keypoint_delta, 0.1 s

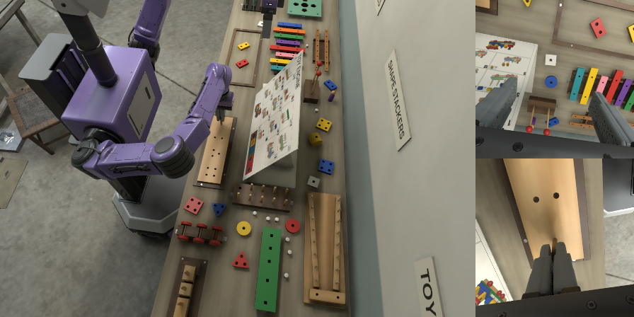R -58 878 688, 0 100 0, -99 0 15, 7. L 112 647 918, 0 100 0, 14 0 99, 94. Base. Camera 950, 1 87 50, 100 -1 0

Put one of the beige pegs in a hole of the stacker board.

R500508500494500501507500499 L501501500500499500500499500
